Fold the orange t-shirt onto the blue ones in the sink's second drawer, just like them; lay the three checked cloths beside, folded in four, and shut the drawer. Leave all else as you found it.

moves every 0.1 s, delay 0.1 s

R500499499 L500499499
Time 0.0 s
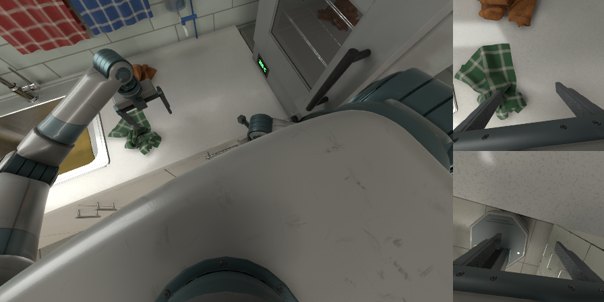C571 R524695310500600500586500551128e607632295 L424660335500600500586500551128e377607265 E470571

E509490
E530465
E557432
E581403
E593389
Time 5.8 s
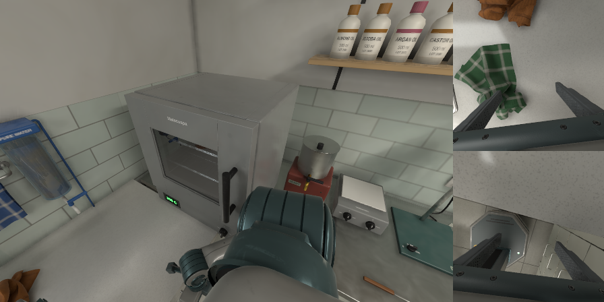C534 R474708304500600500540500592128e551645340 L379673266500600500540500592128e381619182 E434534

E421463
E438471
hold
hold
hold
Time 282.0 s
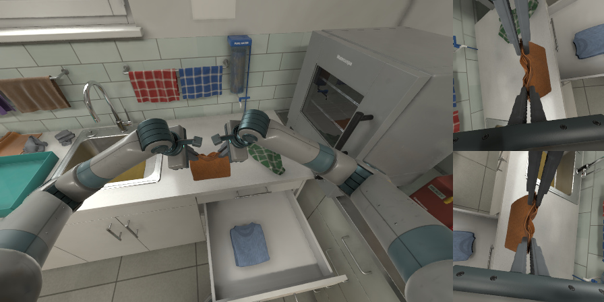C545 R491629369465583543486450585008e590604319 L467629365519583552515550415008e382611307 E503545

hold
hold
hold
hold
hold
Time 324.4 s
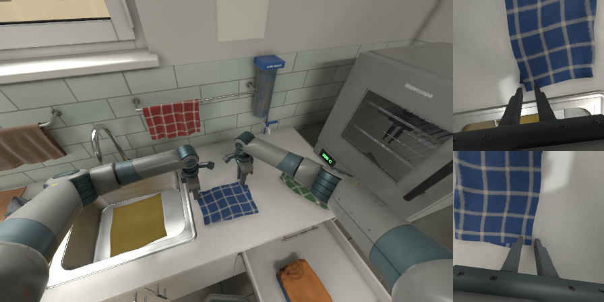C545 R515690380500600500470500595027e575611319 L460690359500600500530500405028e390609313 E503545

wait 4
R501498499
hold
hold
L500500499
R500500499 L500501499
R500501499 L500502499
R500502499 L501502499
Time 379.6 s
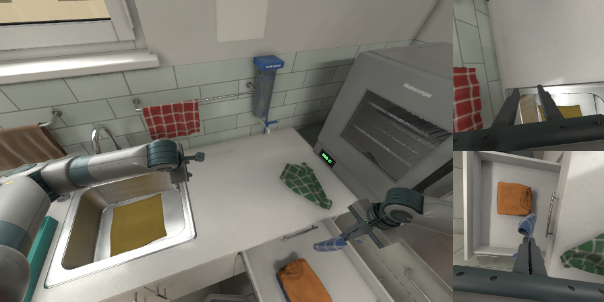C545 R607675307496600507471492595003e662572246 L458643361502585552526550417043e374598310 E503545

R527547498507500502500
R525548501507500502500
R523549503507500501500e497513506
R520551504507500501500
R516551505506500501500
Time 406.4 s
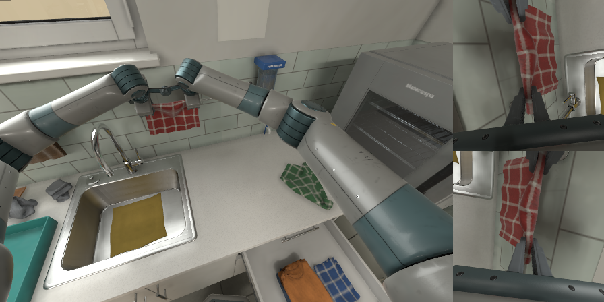C545 R456602422478570568479429567014e544567334 L418603410479571567521571433015e368574311 E503545

R503495495500500500497 L503493494500501501497
R503495495 L502494494500501500497
R503493493 L502492493
R504490491 L503490491500500500500e500494501
R504488488 L504489489e501493502
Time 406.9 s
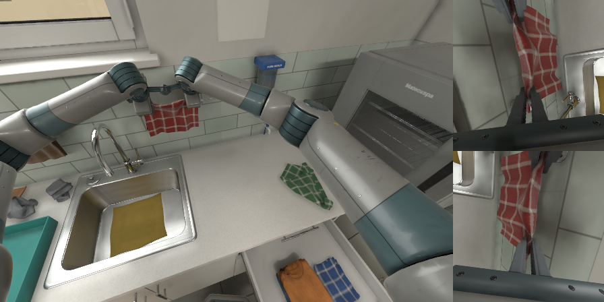C545 R456600420478570568479429567010e545567334 L418600408479571568521571432011e367573312 E503545

R505487488 L505488489
R504491491 L504492491
hold
R501497497
hold
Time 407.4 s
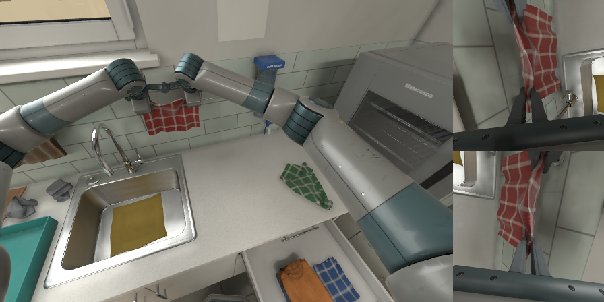C545 R457597418478570568479429567010e547566335 L419597405479571568521571432011e366570312 E503545

hold
hold
L502498498
hold
hold
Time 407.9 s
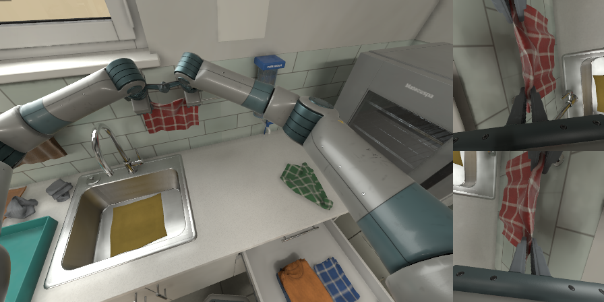C545 R457597417478570568479429567010e548565335 L419597405479571567521571432011e367570312 E503545

L503498499
hold
hold
hold
hold
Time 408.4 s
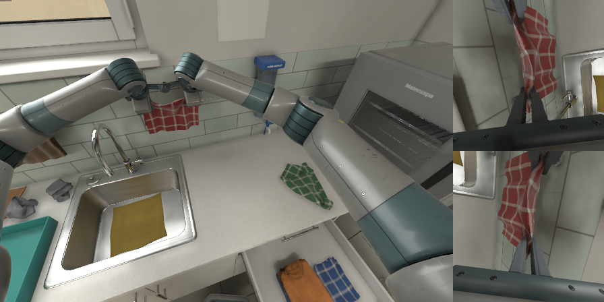C545 R457597417478570568479429567010e548565335 L420597405479571567521571432011e367570312 E503545

L501498498
hold
hold
hold
hold
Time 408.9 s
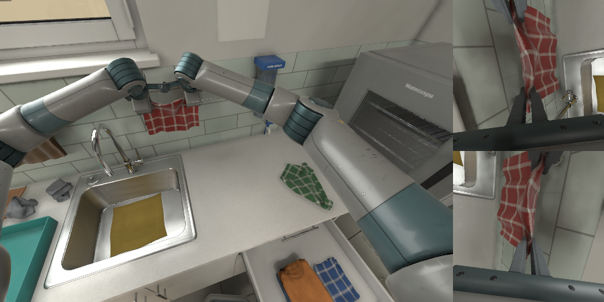C545 R457597417478570568479429567010e548565335 L420597405479571567521571432011e367570312 E503545

hold
hold
hold
hold
hold
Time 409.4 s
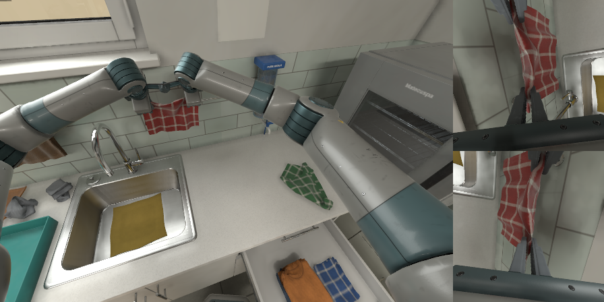C545 R457597417478570568479429567010e548565335 L420597405479571567521571432011e367570312 E503545

hold
hold
hold
hold
hold
hold
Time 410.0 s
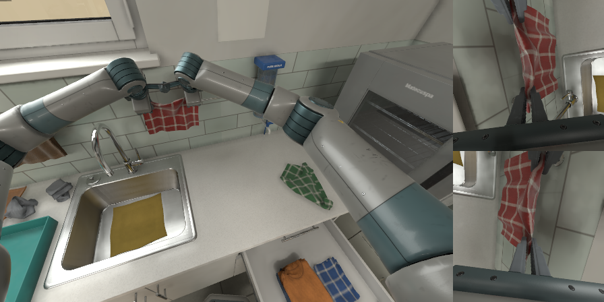C545 R457597417478570568479429567010e548565335 L419597405479571567521571432011e367570312 E503545

hold
R502498497500500500495 L502498497500500500495
R505495492500500500495 L504496493500500500495
R508492485501500500500 L508493487501501499500
R514487475 L513488478502501499500
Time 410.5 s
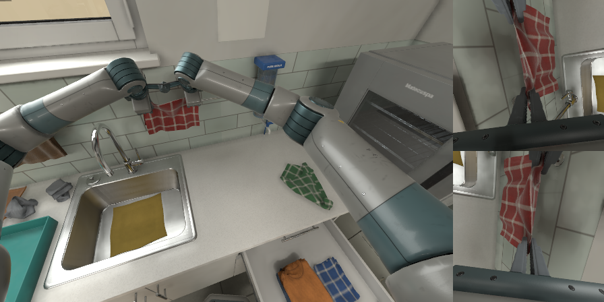C545 R458597417478570568479429567008e548565335 L420597405479571567521571432008e367570312 E503545

R518484466502500501500e526496502 L517486470503502498500
R523484462e532498501 L521487465503502498500
R526489460 L524491464503503498500
R529496461 L527498464502503497500
R532504463 L530505466500503497500
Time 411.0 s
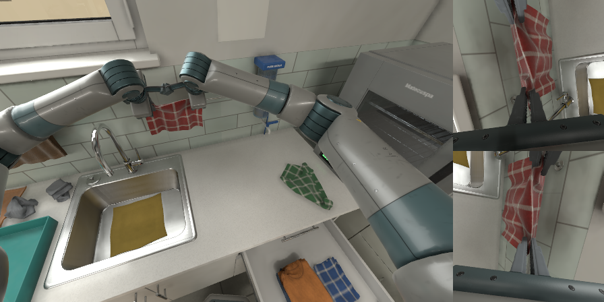C545 R463592407478569569479427566008e559565335 L425593396482569570521572434008e365570311 E503545

R534511466498501499500 L533511467499503496500
R536516468 L536516468499503496500
R537521471497500499500 L537521471498503496500
R537525474496500499500 L538525474498504496500
R536529478494500498500 L537529479495503496500
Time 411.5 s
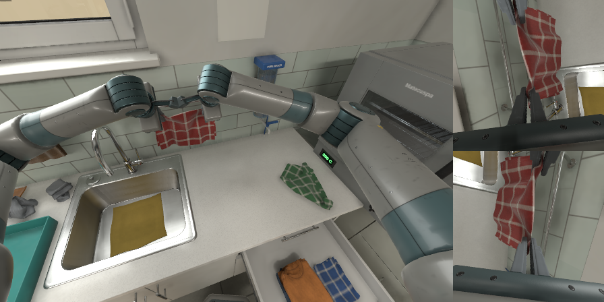C545 R477596393479570568479428567008e573569334 L439597382489570571521571433008e368574313 E503545

R536533482492500497500 L536532483493502496500
R535536487491500497500 L535536487491501495500e522518512
R534539491490500497500 L535539491491501495500
R533541494490500497500 L534540493490501495500
R532542495489500497500 L532542494490502496500
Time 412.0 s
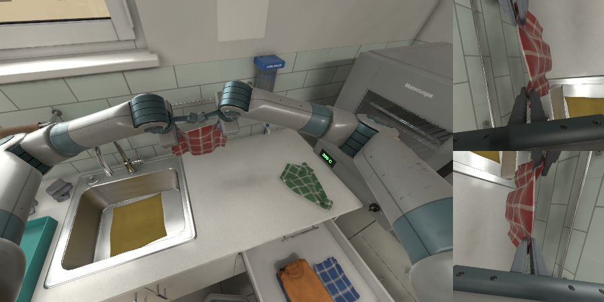C545 R490609387481577561477436573008e585576331 L452610376495576565524564427008e375581317 E503545

R529544495490500497500 L529543494490501496500
R525545496490500497500 L525545495491501496500
R521547496490500497500 L522547496491501496500
R518548497491500497500 L517548497491500497500
R514549498491500497500e502517494 L515549498491500497500
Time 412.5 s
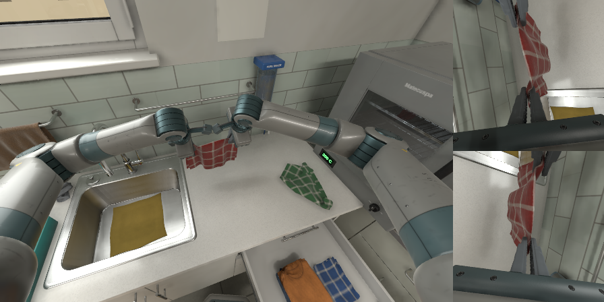C545 R500625386484584551475446580008e592583327 L462626375500583555526553419008e382591319 E503545

R513548499491500497500e500516495 L513549498492500497500
R510542499492500498500e498514496 L510543498493500498500
R508533499494500498500 L508534498495500498500
R505520499 L505521498
R503510498 L502510498498500499500
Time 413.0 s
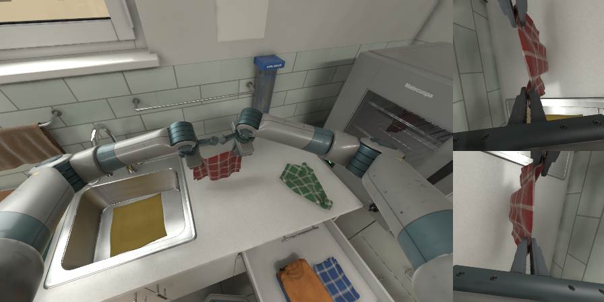C545 R506645386487591540473458587008e592589325 L468646375504590544527542413008e386599317 E503545

hold
hold
hold
hold
hold
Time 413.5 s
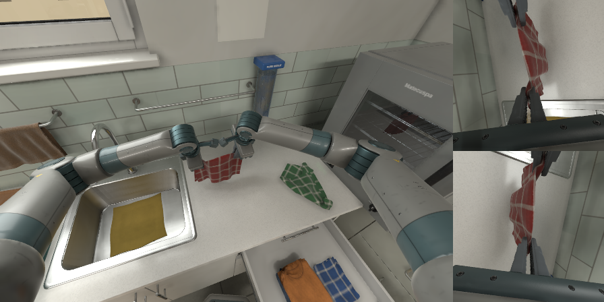C545 R506648386488591539472460587008e592590325 L468649374505590543528540413008e387600317 E503545

L500499499501500500500
R500499499 L499499499
R499499499
hold
L500499499
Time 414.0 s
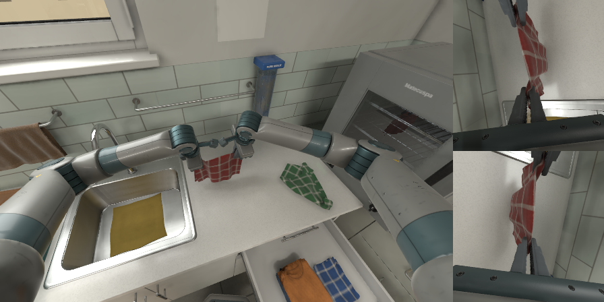C545 R506648386488591539472460587008e592590325 L468649375505590543528540413008e386601316 E503545

hold
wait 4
R502502498 L500502497
R503505496 L500505495
R505511494 L500510492
R507514492 L501513490
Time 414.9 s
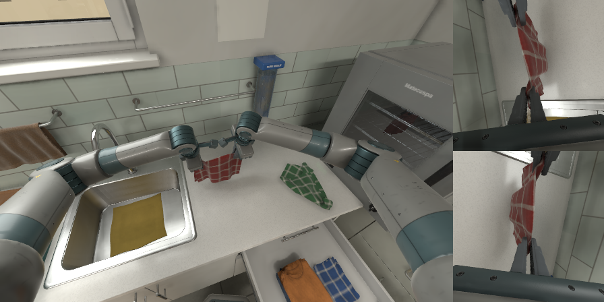C545 R506648385488591539472460587008e592590324 L468650374505590543528540413008e386601316 E503545

R508518489501500501500 L502517487500500501500
R508520486 L503519484501500501500
R508523482501500501500 L504521481
R508523480 L505523479502500502500
R508525477502500500500 L506524477
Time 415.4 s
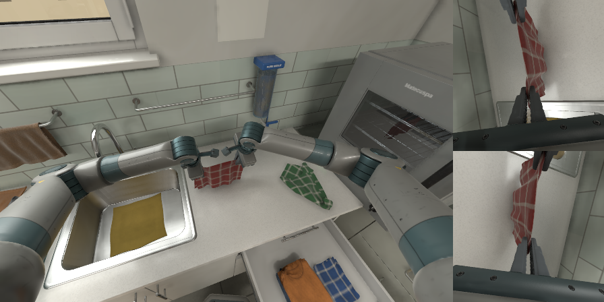C545 R509656382487591539473459587008e596595321 L469657370504590544527541413008e386605314 E503545

R508526477 L506525476502500502500
R508526476502500501500 L506525475502499502500
R508526476502501501500 L507525475e507516493
R508526475502500501500 L507525475501499502500
R508525475502500501500 L507524475501500502500
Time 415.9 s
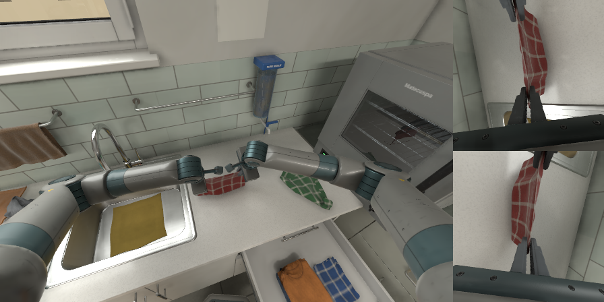C545 R512666373487590541473456586008e601603316 L471667361501589546527544414008e388612310 E503545

R508524474502500500500 L507524473502500502500
R508523473502500500500 L508522472502499502500
R508522472502500501500 L508521471502499502500
R509521471502500501500 L508519471502499502500
R509519471502500501500 L509519470502500502500
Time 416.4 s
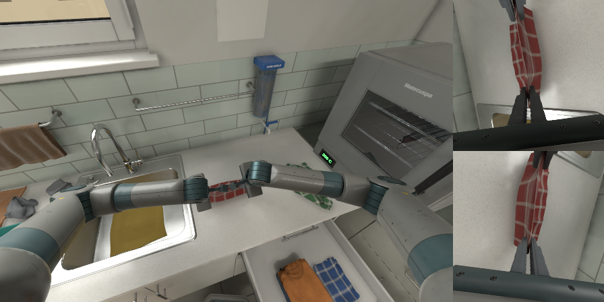C545 R514675364486589544473454585008e605610309 L474676352499588547527546415008e391620307 E503545

R509519470502500501500 L508519470502499502500
R509519470503500501500e512513481 L509518469502499502500
R509519469 L509517469502499502500
R509518469 L509516468501499502500
R509516469501500500500 L508515469501499502500
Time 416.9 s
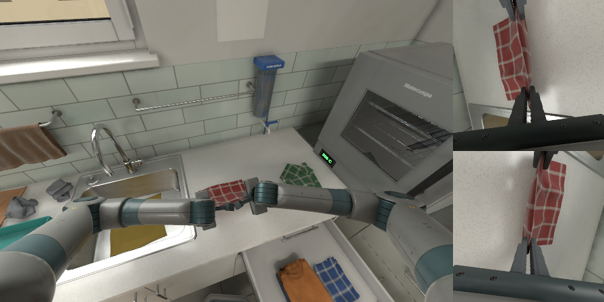C545 R518684352485587547474451583008e611616301 L478684340496587550526549417008e396628302 E503545

R508514473 L508512472
R506510478 L506509477
R504506486 L504505485500500501500
hold
hold
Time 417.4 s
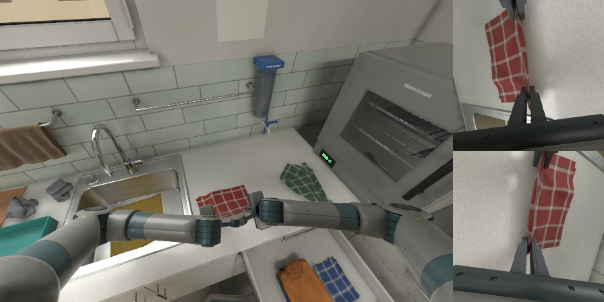C545 R521689343484586548474450583008e614620295 L480689330494586551526550418008e400634299 E503545

R500500498
hold
hold
hold
R500498498 L500499497499500500500
R501498496499500499506 L500498496499500500507
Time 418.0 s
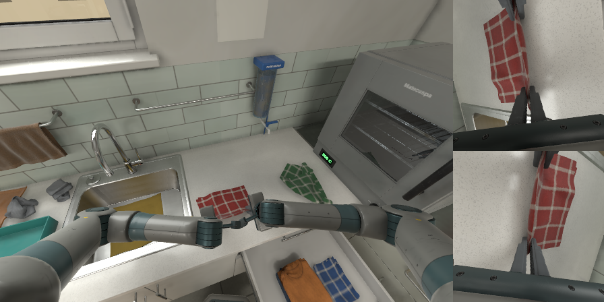C545 R521690342485587548474450583008e614620295 L481690329493586550526550417008e401634298 E503545

R502498494498500499500 L501498493498500499500e500498503
R502497492498500499507 L502497491498500499506
R502497490497500499500 L503497490497499498500
R503496488496500499500 L503497488496499498500
R504496486495500498500 L504497486495500498500
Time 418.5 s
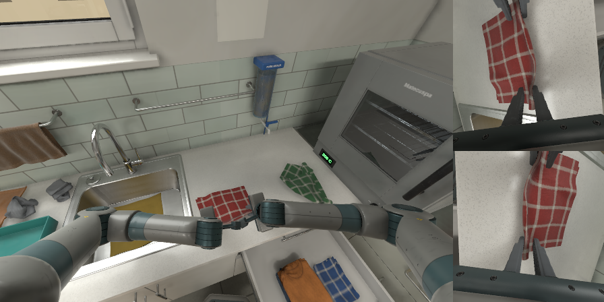C545 R522689340485588546474452584021e615619295 L481689327494587548526548416021e401634299 E503545

R504496484494500498505 L504496484494500498505
R504492484492500497500 L504492484492500498500
R504487486490500496504 L504487486489500497504
R502480489486500496500 L502480490486500496500
R499476490484501495500 L500476494484501495500
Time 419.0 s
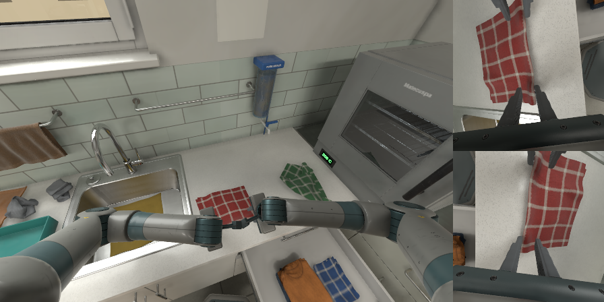C545 R524687335488592538473461588030e615617297 L483687322497592540528539412030e401634299 E503545

R494476492486506498500 L497476502486507496500
R488480491489512500503 L494480508489513497503
R484485491492518503500 L491485514492518498500
R480489491494520504500 L488488518494521499500
R479491491495521504500e478510506 L487490520494522499500
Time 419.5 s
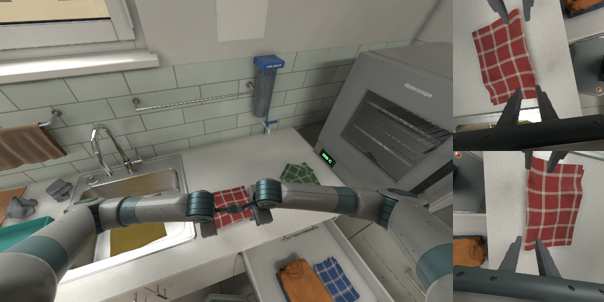C545 R522679332493597523479476595033e610614303 L482679322503597524522523405033e396627303 E503545

R478492491495522504500 L486491521495522498500
R479491491496522504500 L486492521495522498500
R478492491496522504503 L486492521495522498504
R478492491496522505500 L486491521495523499500
R479492491495521505503 L486491521495523499500
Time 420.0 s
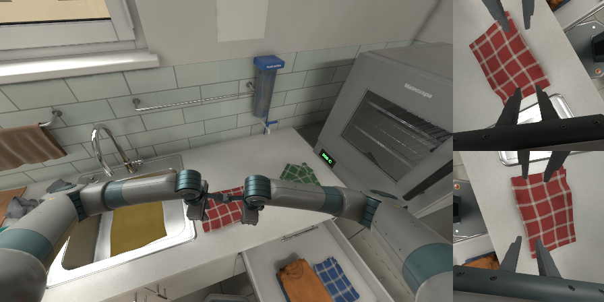C545 R513676328493598518511483598034e601619305 L477676331511598513490514402037e386616306 E503545

R479492492495521505500 L487491520495523499500
R479493492495521504500 L487492520495522499500
R478495492496522503500 L488494519496522499500
R476497494496522502500e473507506 L490498517498522500503
R475501495497522501500e471500512 L493501514500522502500
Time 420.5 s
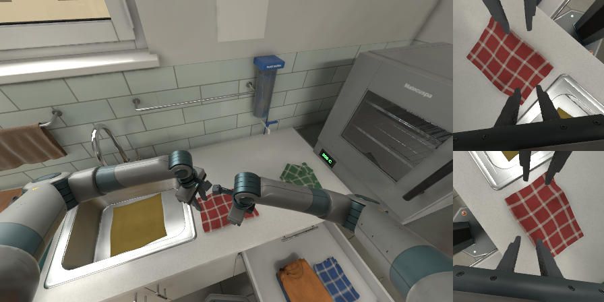C545 R505673325492599513540491591037e592625304 L471673339515599502460508409037e381607310 E503545

R474505497497522499503e470494517 L495505511501522503500
R474507498496523498500e468492518 L497506510502522503500
R474507499496523498500e467492517 L498508510502522503500
R474508499496523498500e466497512 L498508510503522503500
R473508498497522498500e467497510 L498508510503522504503
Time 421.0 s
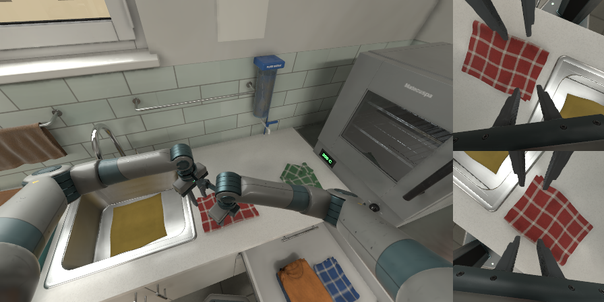C545 R495675324496599510564495577040e580624310 L469675344512599499437507423040e382603313 E503545

R473508498497522498500e467495510 L498508509503522504500
R473507498497522499503e468493510 L499507510503522504500
R474507498496523499500e468496507 L499507510503522503500
R474507499496522499500 L499507510503522503500
R478506498497519499500e471502501 L499507508503519503500
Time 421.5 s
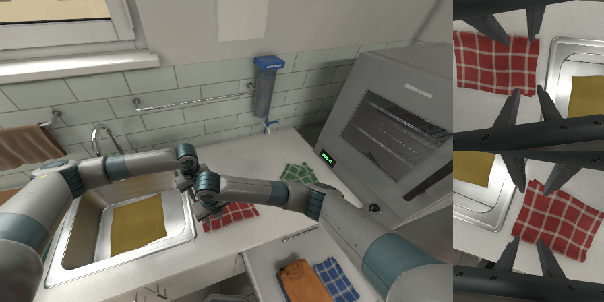C545 R484679324502600505586496551043e567622313 L468679349507600499415505448040e386602316 E503545

R482505498498515499500e477500501 L499505506502515503500
R489503498499510499500e486498502
L500500502501505501500
hold
hold
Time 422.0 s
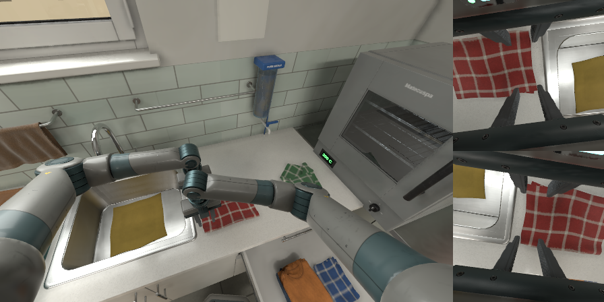C545 R477681323504600501594496534043e558622313 L467681351504600501406504465043e388601317 E503545

L501499499
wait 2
R501502499 L500502499
R501506499 L500506499
R501512499 L500512499
R500516499500499501497 L500516499
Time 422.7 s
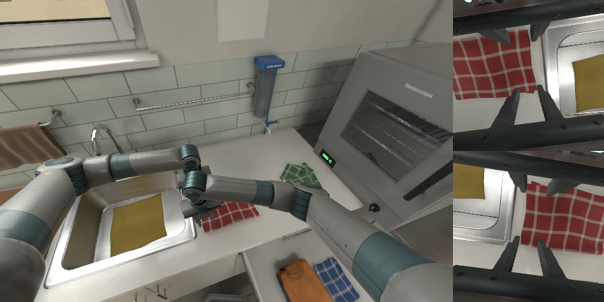C545 R477681323504600501594496533043e558622313 L467681352504600501406504467043e388601317 E503545

R500519499 L500519499
R500519499 L499519499
R500517499 L499517499
R500513499 L499513499
R500508499 L500508499
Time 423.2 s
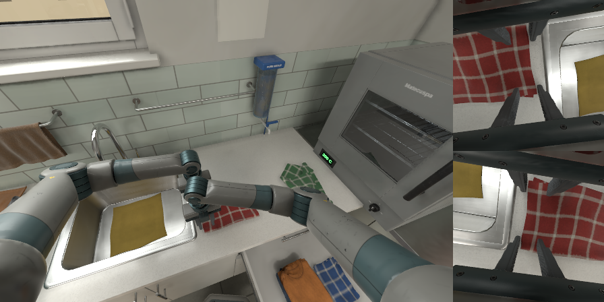C545 R476689323503600501594497534040e558625311 L466689352504600501406504467043e389604316 E503545

hold
hold
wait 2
R501500499 L501500499
R501501499 L501501499
R501502499 L501502499
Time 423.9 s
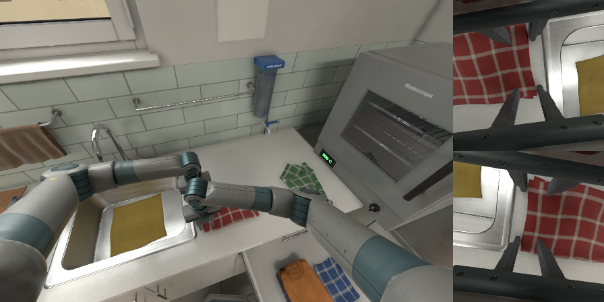C545 R476691323503600501594497534040e558626311 L466691352504600501406504467043e389605316 E503545

R502502499 L501503498
R502502499 L501503498
R501503499 L501503499
R501503499 L501503499
R501503499 L501503499
